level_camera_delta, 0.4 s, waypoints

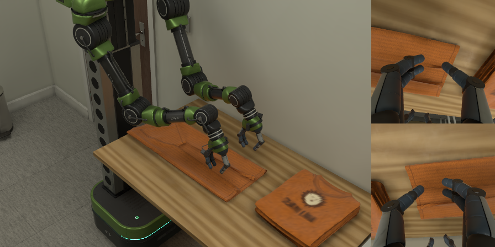R 127 1208 1398, 0 100 0, -68 0 73, 34, tips 0 -26 145, 12 25 146, -12 25 146. L 279 1207 1542, 0 100 0, 78 0 -63, 34, tips 0 26 145, 12 -25 147, -12 -25 146. Base. Camera 2109, 0 58 82, 100 0 0

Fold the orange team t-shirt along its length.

R548576449505500506500t500500500i500500500m500500500 L546578451505503506501i500500500m500500500 B500500500
